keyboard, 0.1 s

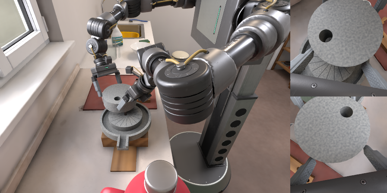R -159 486 663, 27 85 -45, -67 -18 -72, 110. L -61 485 574, -48 85 22, 65 17 74, 110. Base. Camera 659, 0 62 79, 100 0 0

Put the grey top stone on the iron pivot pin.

L> x1 B 0 0 0.7
